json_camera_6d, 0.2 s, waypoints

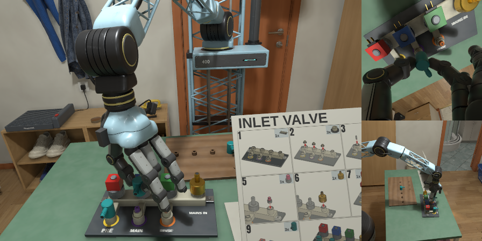R -95 132 531, 11 91 40, 83 13 -54, 19, tips 0 -22 175, 30 95 177, 0 20 178, -30 94 177. Base. Camera 458, -6 -91 -42
{"arm": {"position": [-0.095, 0.132, 0.531], "rotation": [0.540, -0.391, 0.746, 0.835, 0.131, -0.535], "gripper": 0.019, "thumb": [0.000, -0.022, 0.175], "index": [0.030, 0.095, 0.177], "middle": [0.000, 0.020, 0.178], "ring": [-0.030, 0.094, 0.177]}, "base": [0.000, 0.000, 0.000]}

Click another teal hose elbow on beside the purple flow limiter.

{"arm": {"position": [-0.103, 0.156, 0.534], "rotation": [0.540, -0.381, 0.750, 0.835, 0.132, -0.534], "gripper": 0.004, "thumb": [0.000, 0.011, 0.157], "index": [0.030, 0.094, 0.177], "middle": [0.000, -0.030, 0.145], "ring": [-0.030, 0.094, 0.177]}, "base": [0.000, 0.000, 0.000]}
